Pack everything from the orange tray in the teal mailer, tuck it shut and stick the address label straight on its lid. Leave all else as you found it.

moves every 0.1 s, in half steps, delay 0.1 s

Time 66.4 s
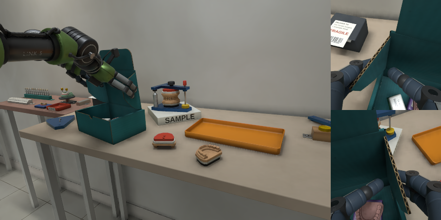C517 R467536423557567548565500424013t500489641i512517645m488521645e416488303 L434532450535567565588500452024t500511645i512476648m488464647e330488370

Ri500490498m500495500 Lt500495500
Rt500503500m500496500 Lt500498499i500507498m500503500
R498500500t500503500i500490498 Lt500495497i500511497m500507499
Rt500503500i500490497m500497499 Lt500491494i500515495m500510498
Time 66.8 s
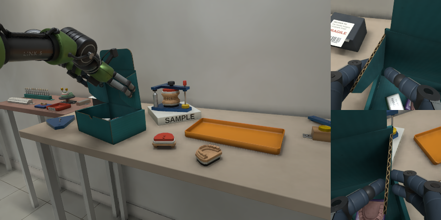C517 R466536424557567548565499424005t500492641i512514645m488515644e417488303 L434532450535567565588500452019t500506645i512475648m488465647e330487370

Rt500503499i500490497m500497499 Lm500509498
Ri500490497 Lt500494497i500513496m500507499
Rt500503500m500498500 Li500511497
Ri500489497 Lt500498500m500503500
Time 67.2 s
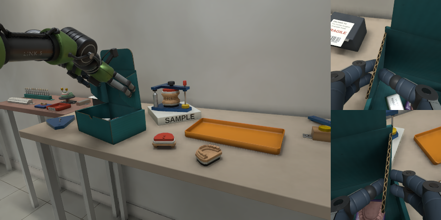C517 R467536424557567548565500424001t500494641i512513646m488512644e417488303 L434532450536567565588500452002t500497640i512482646m488475645e330488370

Rm500498500 Lt500497500i500510498m500502500
Rt500504499i500488496m500498500 Li500511497m500502500
R498502500i500487496m500498500 Lt500496499i500512497m500502500
Li500513496m500503499
Rt500505498i500486495m500497499 Lt500496498
Lt500495498
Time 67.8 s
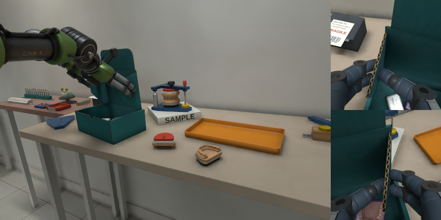C517 R467536424557567548565500424000t500495642i512513647m488511644e417488303 L434532450536567565588500452000t500496641i512483647m488478645e330487370

R496504499504498499500 L499500498503502497500i500514496m500502500
R493508494514494495500 L494506490509506488500
R491512487520490493500 L489510487513510481500i500514495
R489514485521488491500m500498500 L485512484515510479500
R491512487521490491500 L487510487513510481500i500515495
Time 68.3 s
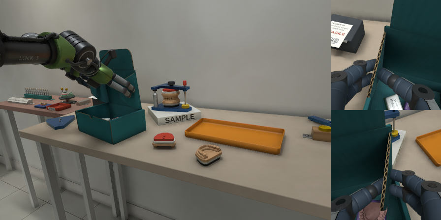C517 R466536423557562554567503426000t500495642i512513647m488511644e416487301 L434532449541563566586497450000t500496641i512482647m488478645e328488369

R492512490518492492500 L488510489512508484500
R494512492518492492500 L490510489512508484500
R494514492516492492500 L490512489512508484500
R492514492516490492500 L490512489512508484500
